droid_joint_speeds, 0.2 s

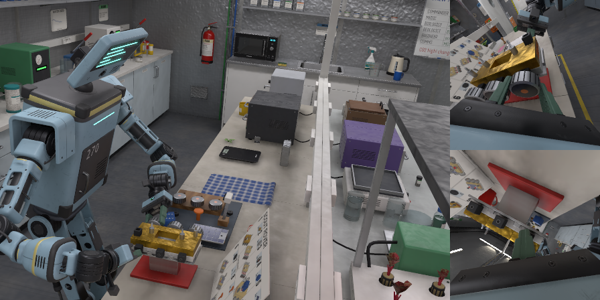R joints 10 55 5 89 124 -77 54, 409 -382 115, 29 89 -34, -76 1 -65, 0. L joints 59 9 -76 96 38 -28 147, 405 -208 118, 27 -90 -34, -76 2 -65, 55. Torso joints 500. Base. Camera 847 -1487 953, -16 92 -37, 97 20 9

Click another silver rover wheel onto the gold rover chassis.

[-0.01, 0.02, 0.03, -0.03, 0.02, -0.03, -0.02, 1.00, -0.01, 0.04, 0.02, 0.06, -0.01, -0.02, 0.00, 0.60, 0.000, 0.000, 0.000, 0.00]
